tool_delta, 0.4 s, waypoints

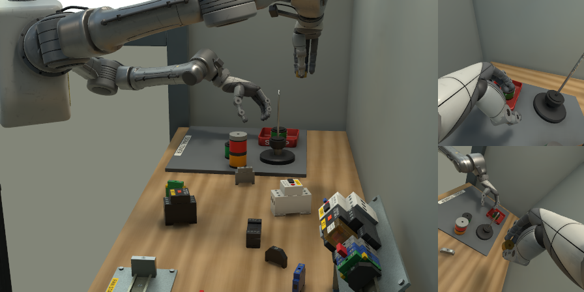R 208 342 1623, 0 100 1, 13 -1 99, 20, tips 15 31 134, 26 67 136, 7 68 135, -11 62 132. L 110 547 1920, 28 80 -54, -89 1 -45, 57, tips 13 -14 134, 25 -87 135, 7 -88 136, -11 -88 131. Base. Camera 656, 0 32 95, 100 1 0

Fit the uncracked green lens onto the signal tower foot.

R499500500500500500485t501513496i499491497m500497499 L504629522526513467501t500500500i500500500r500501500 B500500500
